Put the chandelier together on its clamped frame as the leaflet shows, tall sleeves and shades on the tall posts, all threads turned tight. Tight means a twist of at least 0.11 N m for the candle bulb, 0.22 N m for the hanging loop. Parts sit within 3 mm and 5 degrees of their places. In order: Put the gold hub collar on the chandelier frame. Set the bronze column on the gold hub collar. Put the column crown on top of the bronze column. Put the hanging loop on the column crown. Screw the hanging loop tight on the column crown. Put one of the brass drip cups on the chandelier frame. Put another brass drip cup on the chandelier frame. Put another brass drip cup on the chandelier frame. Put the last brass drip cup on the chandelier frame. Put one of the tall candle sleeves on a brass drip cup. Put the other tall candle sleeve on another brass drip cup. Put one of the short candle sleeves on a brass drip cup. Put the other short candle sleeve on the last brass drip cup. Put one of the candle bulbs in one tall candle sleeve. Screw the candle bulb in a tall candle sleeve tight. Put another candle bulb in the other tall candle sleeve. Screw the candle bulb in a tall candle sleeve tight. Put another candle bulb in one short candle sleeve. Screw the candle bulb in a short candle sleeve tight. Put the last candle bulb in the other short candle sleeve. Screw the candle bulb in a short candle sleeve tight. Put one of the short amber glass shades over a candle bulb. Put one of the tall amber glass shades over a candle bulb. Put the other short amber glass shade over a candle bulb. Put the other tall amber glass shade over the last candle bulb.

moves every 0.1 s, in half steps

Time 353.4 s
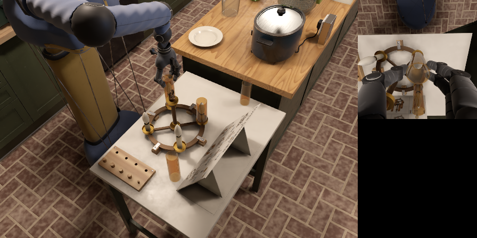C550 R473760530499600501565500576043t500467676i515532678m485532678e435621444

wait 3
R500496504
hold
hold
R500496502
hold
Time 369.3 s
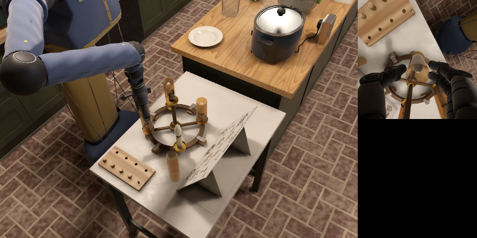C550 R445774491500600501467499595053t500461676i515536678m485538679e387637415

R500486502
R500466502i500501500
R498442502
R498422502e472454498
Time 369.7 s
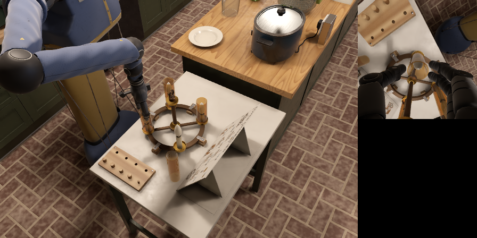C550 R445767491500600501467500595054t500461676i515537678m485538679e385634415

R507414487500498500500e462448499
R525416458500496500500e452454498
R539432429500494502500e447468494
R549452406500494502500e456482495
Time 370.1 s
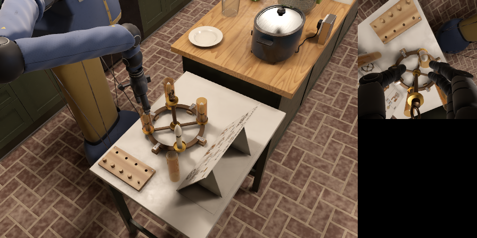C550 R450751483501600501465499594055t500461676i515538678m485538679e377624415

R554474396498494502500e467492494
R558484393498492500500e478498496
R558494393498492500500e490504497
R556500393498492498500e496504498
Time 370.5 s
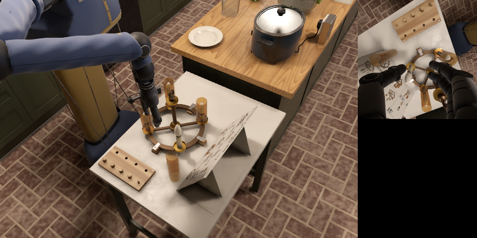C550 R462748460500600502460498592055t500461676i515538678m485538679e372622414

R554508394496492498500
R554516396496492498500
R551524404496494498500
R544530418498494498500
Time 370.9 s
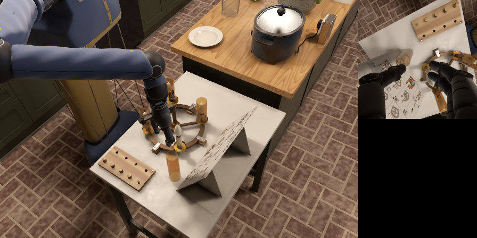C550 R473751438500600501455499589055t500461676i515538678m485538679e375625414

R532536441e526520502
R518540469e524518502
R507532487496498498500
R500520500
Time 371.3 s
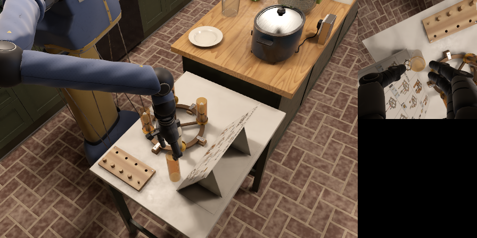C550 R478759429500600501453499588055t500461676i515538678m485538679e380627415

R500510504
hold
hold
hold
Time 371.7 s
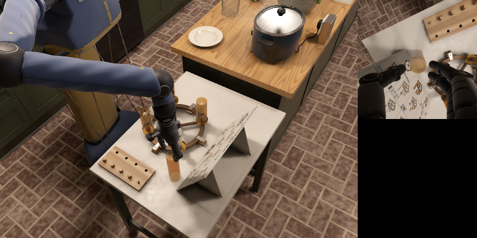C550 R478761429500600500452500588055t500461676i515538678m485538679e380628415

R500518502
R500540502
R498552502
R500548504
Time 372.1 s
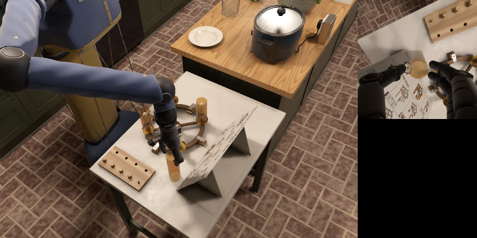C550 R478770429500600500452500588055t500461676i515538678m485538679e382632415

R500534504500502500500
R498518504e508526499
R498504502
hold
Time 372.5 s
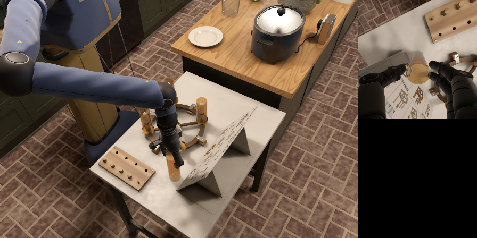C550 R478774429500600500453500588055t500461676i515538678m485538679e383636414

hold
hold
Rt500504500i500496500m500495499
Rt500505500i500495500m500494499
Rt500505500i500495500
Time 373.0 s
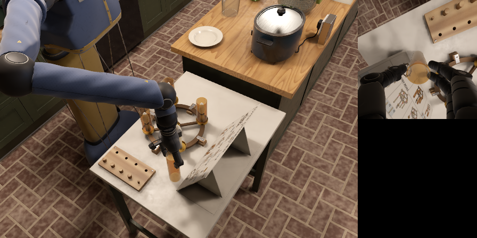C550 R478774429500600500453500588049t500464676i515535678m485535678e383636414

Rt500505500i500495500m500495500
Rt500501500i500499500m500500501
Rt500504499i500497499m500497500
Rt500508497i500494498m500494498
Rt500511497i500491498m500492498
hold
Ri500491498m500492498
R498490504t500510498
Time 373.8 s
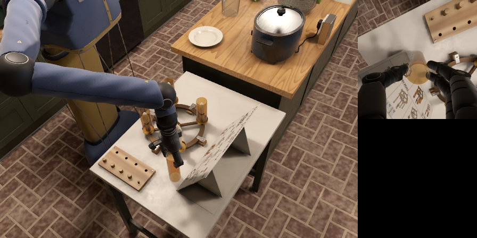C550 R478774429500600500453500588043t500467676i515533678m485533678e383636414

R498472504
R500448506
R501418518
R505392534
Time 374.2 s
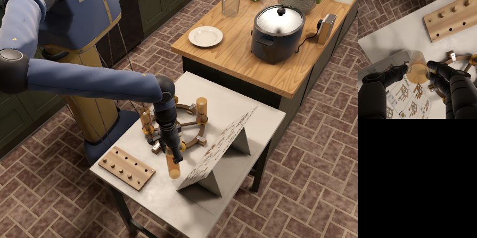C550 R478765430500600500453500588043t500467676i515533678m485532678e381632414

R508380550500498500500e497446508
R508380560e503442512
R511382565e511442515
R511382567
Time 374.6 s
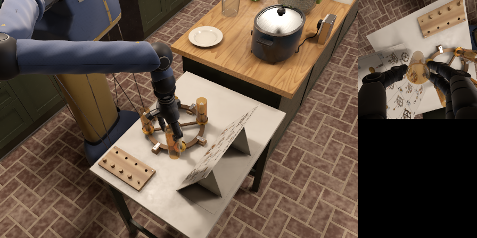C550 R480744439501600500453501588043t500467676i515533678m485532678e379620416

R513386571
R514390573e520444521
R511400571502498502500e520416533
R511412567e523396544
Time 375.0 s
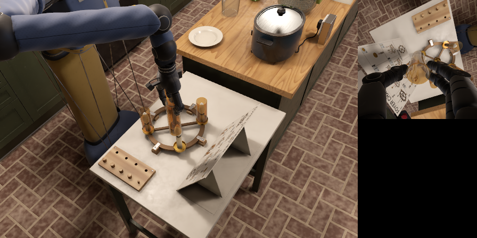C550 R483719454501600500452501588043t500467676i515533678m485532678e382606421

R508440560e521424537
R506474548e519470519
R502512528
R501534510
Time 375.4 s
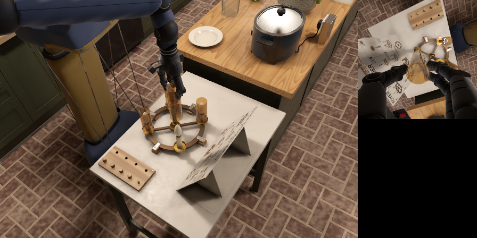C550 R484713464500600500452500588043t500467676i515533678m485532678e386596426

R500532502
R498516502
R498502506
hold
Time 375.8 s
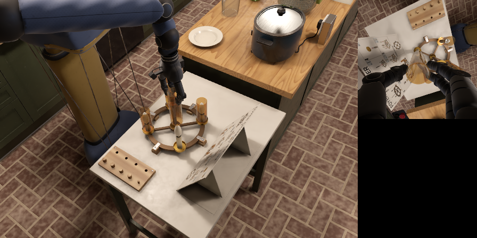C550 R484718464500600501452499588043t500467676i515533678m485532678e388599425

hold
hold
hold
R500518500
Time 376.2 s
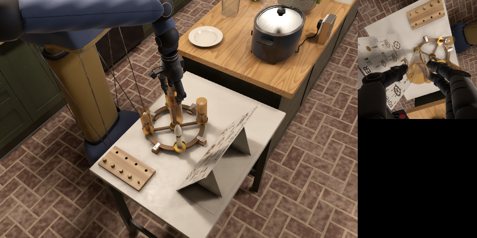C550 R484718464500600501452500588043t500467676i515533678m485532678e388599425

R500542500498500498500
R498570502e515538491
R498588502e521546490
R500598504e525554490
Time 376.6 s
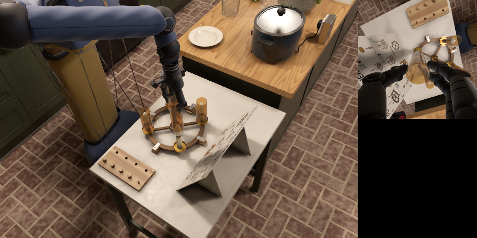C550 R485732463500600500452500588043t500467676i515533678m485532678e391606424

R498598502e525560490
R498592504e521556490
R498580504
R498562504e507556487
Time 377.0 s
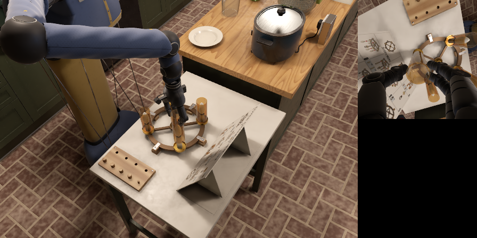C550 R485750464500600500452500588043t500467676i515533678m485532678e397616422

R498546502e499564484
R498528500e497548488
R498514502
hold
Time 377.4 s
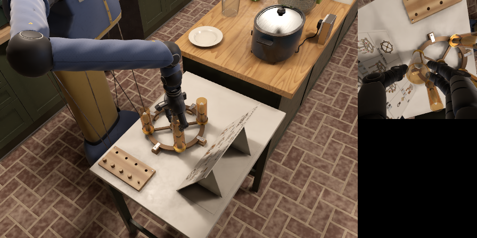C550 R484760463501600500452500588043t500467676i515533678m485532678e397625420

hold
R500496504
hold
hold
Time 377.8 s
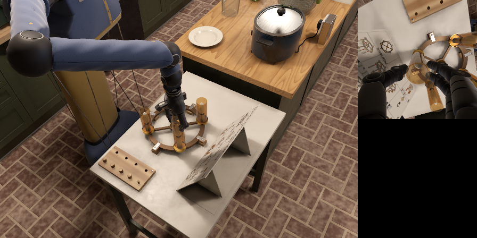C550 R485760463501600500452501588043t500467676i515533678m485532678e397625420

R498500504
R498504506
R498508506
R498508504
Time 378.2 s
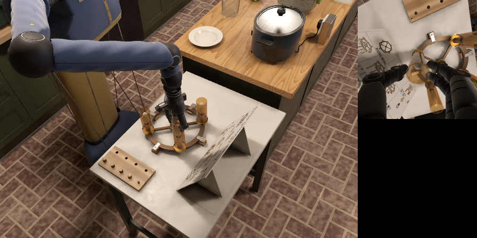C550 R484762464501600500452501588043t500467676i515533678m485532678e397626420

R498508504
R498508502
R500508502
R500508502
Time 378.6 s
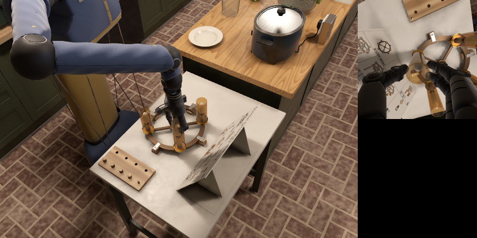C550 R484764464501600500452500588043t500467676i515533678m485532678e398628420

R500506504
R498504504
hold
R498496502
hold
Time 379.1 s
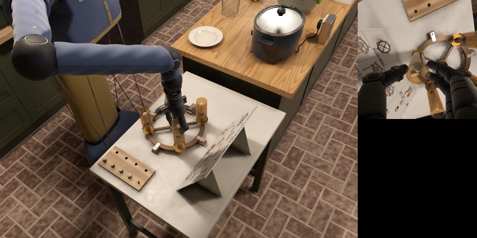C550 R484765464501600500452501588043t500467676i515533678m485532678e398628420

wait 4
Rt500509498i500493499m500493499
Rt500504499i500497499m500497499
Rt500499500i500501500m500501500
Rt500498500i500502500m500502500
Rt500497500i500503500m500503500
Rt500496500i500504500m500504500
Rt500497500i500503500m500503500
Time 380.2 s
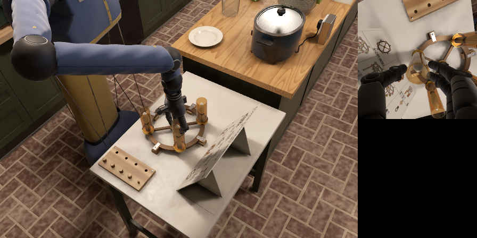C550 R484765464501600500452501588051t500463676i515536678m485536678e398628420

Rt500498500
hold
R498480504t500499500
R498456504
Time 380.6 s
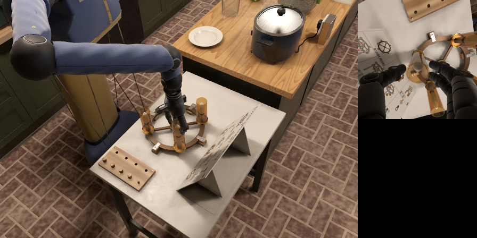C550 R484763464501600500452501588054t500461676i515538678m485537678e398628420

R498426504m500501500
R498408504e482456503
R498402502e478450504
R500404502e482454505
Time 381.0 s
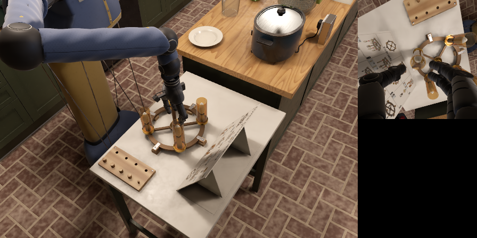C550 R484747464502600500452501588055t500461676i515538678m485538678e393619420

R498422504e486464505
R500438504
R500460502
R500476502
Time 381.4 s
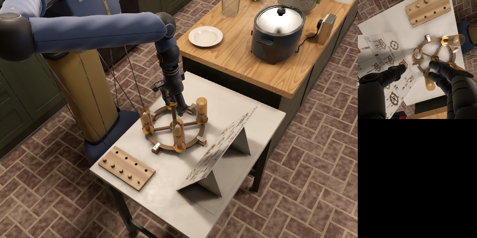C550 R484733464501600500452501588055t500461676i515538678m485538678e390612421

R498488504
hold
R500496504
hold
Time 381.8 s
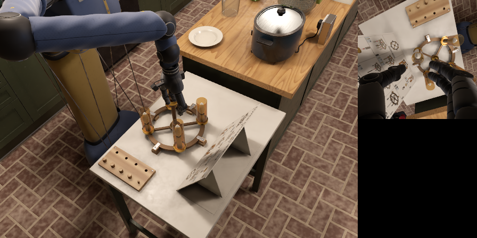C550 R484733464501600500452501588055t500461676i515538678m485538678e390611422

hold
hold
hold
hold
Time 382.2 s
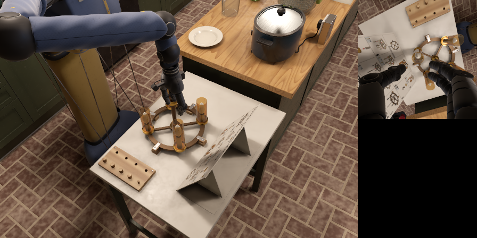C550 R484733464501600500452501588055t500461676i515538678m485538678e390611422

hold
hold
hold
hold
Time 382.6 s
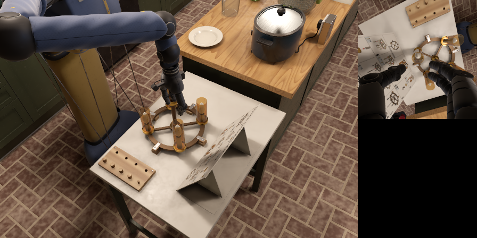C550 R484733464501600500452501588055t500461676i515538678m485538678e390611422

done
